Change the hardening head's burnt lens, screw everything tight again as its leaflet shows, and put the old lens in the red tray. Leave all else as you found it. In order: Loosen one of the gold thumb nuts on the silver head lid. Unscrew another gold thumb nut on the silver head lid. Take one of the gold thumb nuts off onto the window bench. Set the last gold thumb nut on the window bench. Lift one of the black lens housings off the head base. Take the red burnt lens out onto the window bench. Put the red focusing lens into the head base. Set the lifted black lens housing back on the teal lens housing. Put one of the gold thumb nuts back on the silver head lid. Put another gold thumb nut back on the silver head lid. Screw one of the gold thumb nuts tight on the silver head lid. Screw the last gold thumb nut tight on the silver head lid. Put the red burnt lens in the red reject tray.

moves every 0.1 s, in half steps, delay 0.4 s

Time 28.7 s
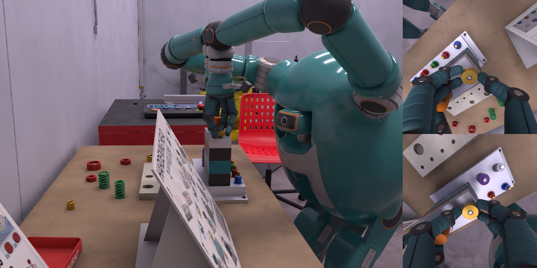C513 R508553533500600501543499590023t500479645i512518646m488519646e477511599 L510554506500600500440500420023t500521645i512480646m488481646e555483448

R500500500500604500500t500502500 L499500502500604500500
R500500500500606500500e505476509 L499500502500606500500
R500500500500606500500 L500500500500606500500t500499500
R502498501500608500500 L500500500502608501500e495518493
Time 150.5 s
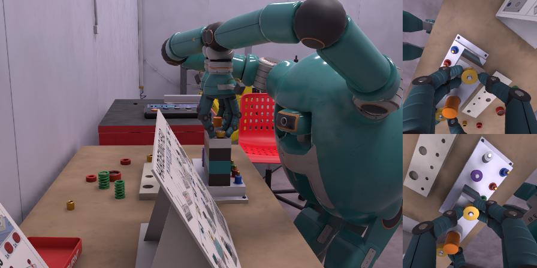C513 R508554533500600500577500564016t500482644i512513645m488518646e477508600 L510555506500600500417500444027t500523645i512480646m488478646e552489445

R501500498500498500500t500523489i500484493m500478491 Lm500498501
R502500497t500511496i500493497m500490497
R504498495t500499500i500501500m500501500 Li500499500
Rt500498500i500501500m500502500
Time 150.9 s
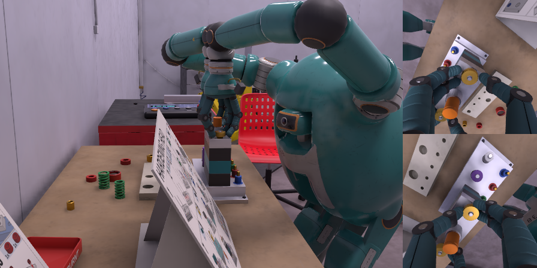C513 R508554533500600501574500567016t500482644i512513645m488518646e477508600 L510555506500600500417500444029t500524644i512478646m488477646e553489445

R505498497t500497500i500502500m500502500
Rt500497500i500503500m500503500
Rt500495500i500508500m500505500
Rt500494501i500508500m500504500
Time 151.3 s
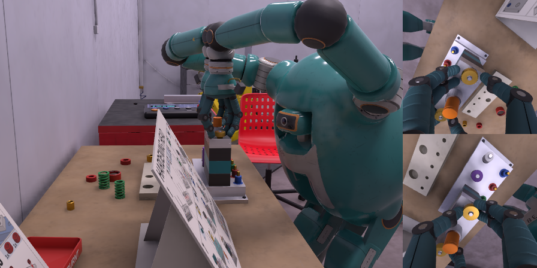C513 R508554533500600501574500567018t500481644i512515646m488519647e477508600 L510555506500600500417500444032t500526645i512476646m488475647e553489445

R500500500498500499500t500497501i500507500
Ri500503501
hold
R500490500499500502500e500504497 L500492500m500499500e498502499
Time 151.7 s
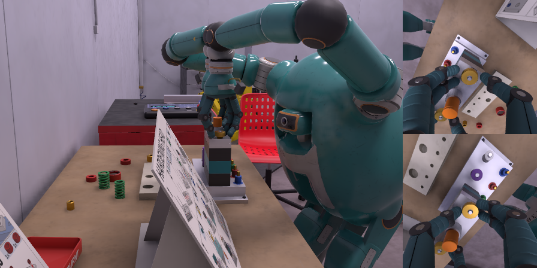C513 R509554533500600501574500567027t500477644i512519646m488522647e477508600 L510555506500600500417500444033t500526645i512475646m488475647e553489445

R500474500e501506493 L500474500499500502500e500498497
R500456500500500503500e506500489 L502454501498500503500e502490497
R502444501499500504500e513484493 L502442501499500504500e509478502
R503444500e520470501 L502444501e513466506
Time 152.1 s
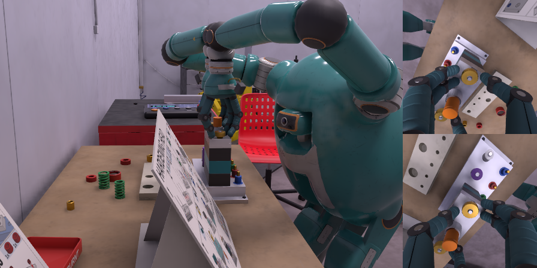C513 R509554533500600500574500567034t500474645i512526647m488525647e477508600 L510555506500600500417500444033t500526645i512475646m488475647e553489445

R502454501e522468505 L502454501m500501500e515466510
R500460500e523472506 L500458500e516470512
R500468500e527476508 L500466500e517474514
R498478499501500498500e530482511 L498478499501500498500e519482518
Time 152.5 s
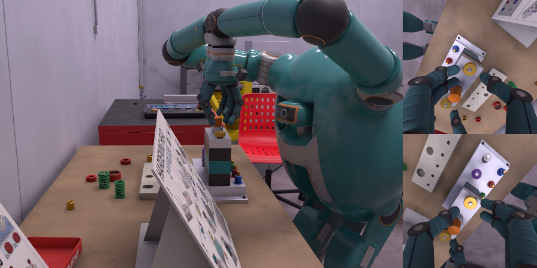C513 R509544533498600499574503567034t500474645i512525647m488525647e478507599 L511545506498600499417497444033t500526645i512475646m488474647e554486445

R496496499501500496500e528500507 L497498498501500496500e513498516
R496508499501500496500e513514503 L497512498501500496500e504510508
hold
hold
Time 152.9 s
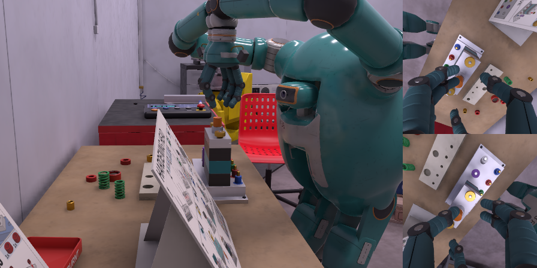C513 R509534533498600499574502567034t500474645i512525647m488525647e484500600 L511535506498600499417497444033t500526645i512475646m488475647e557479448

hold
hold
B500500498
B500502492
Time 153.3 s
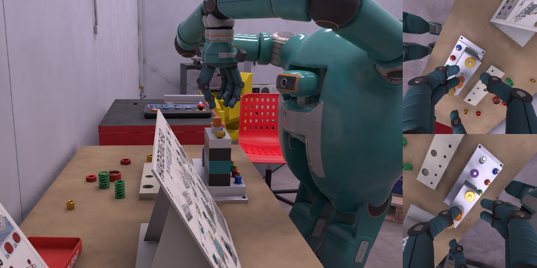C513 R508535533501600500574499567034t500474645i512525647m488525647e487501601 L511537506501600500417501444033t500526645i512475646m488475647e559480450

B499505484
L500498500 B499507475
B499509466
B499512458
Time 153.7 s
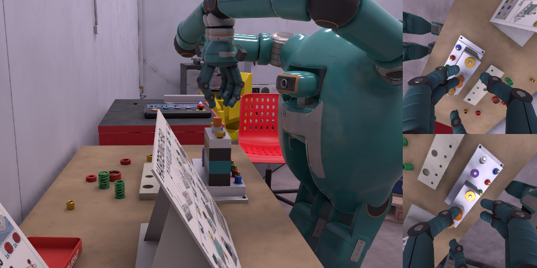C513 R508534533500600500574500567034t500474645i512525647m488525647e487501601 L511536506500600499417500444033t500526645i512475646m488475647e559480450

B498514451
B498515446
B498517439
B498519434
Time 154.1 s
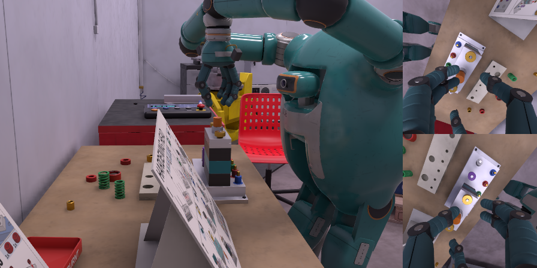C513 R508534537500600500579500562034t500474645i512525647m488525647e492501607 L508536510500600499413500451033t500526645i512475646m488475647e552480450

B498520429
B499521425
B499522423
B498523421
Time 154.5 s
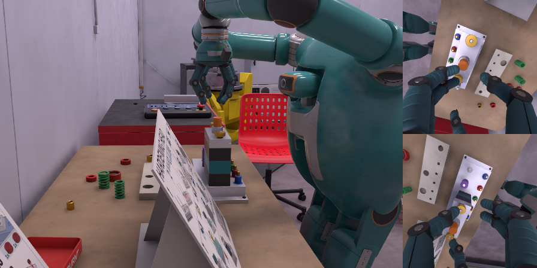C513 R510534546500600500588500548034t500474645i512525647m488525647e505501617 L505536520500600499406500466033t500526645i512475646m488475647e539480454

B498523420
B498522420
B498522420
B498522422
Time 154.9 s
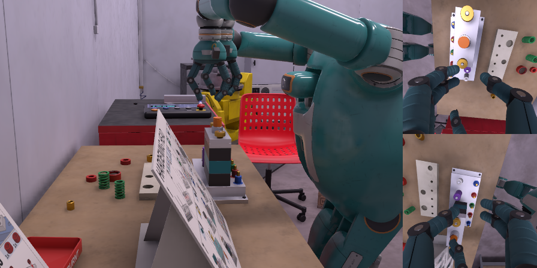C513 R514534558500600500596500526034t500474645i512525647m488525647e526501629 L503536533500600499401500488033t500526645i512475646m488475647e521480461

B499521425
B499520429
B498519434
B498518438
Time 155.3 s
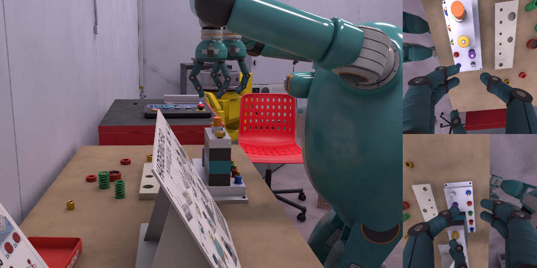C513 R521534570500600500600500502034t500474645i512525647m488525647e550501635 L505536548500600499401500513033t500526645i512475646m488475647e504480474

B498516444
R500500500 B499514450
B499511458
B499509465
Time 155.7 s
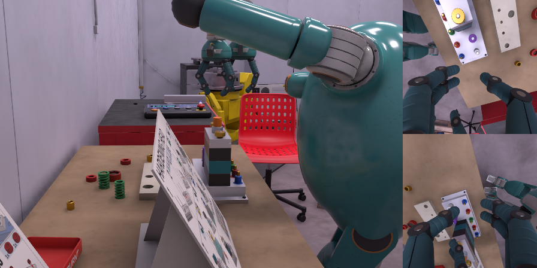C513 R530534579500600500598500479034t500474645i512525647m488525647e573501636 L509536561500600499406500535033t500526645i512475646m488475647e492480489

B499507474
B499505482
B499503491
hold
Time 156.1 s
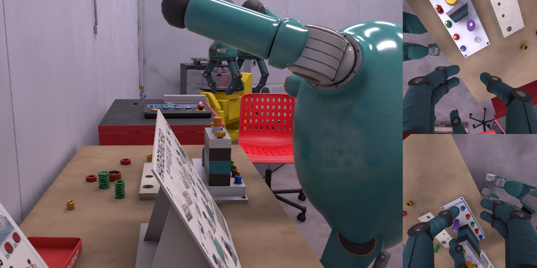C513 R537534583500600500593500464034t500474645i512525647m488525647e589501633 L514536569500600500413500549033t500526645i512475646m488475647e486480501

hold
hold
hold
hold
